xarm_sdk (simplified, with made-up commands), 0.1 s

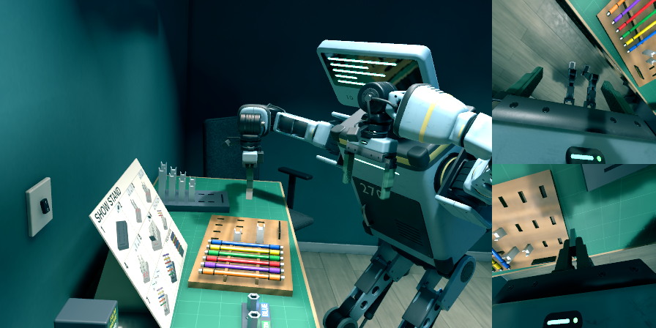R 386 -345 132, -4 3 -100, -55 -83 0, 9. L 398 169 290, 0 0 -100, 0 -100 0, 110. Base. Camera 1175 856 601, -52 -81 -27, -85 52 6
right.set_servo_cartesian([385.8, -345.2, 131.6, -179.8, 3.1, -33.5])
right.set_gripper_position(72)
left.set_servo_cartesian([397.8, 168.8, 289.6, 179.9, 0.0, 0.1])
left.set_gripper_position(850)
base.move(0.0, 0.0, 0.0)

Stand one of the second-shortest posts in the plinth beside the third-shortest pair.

right.set_servo_cartesian([394.3, -400.9, 134.2, -180.3, 2.7, -31.4])
right.set_gripper_position(2)
left.set_servo_cartesian([398.1, 168.9, 289.4, 179.9, 0.0, 0.1])
base.move(0.1, 0.0, 0.0)
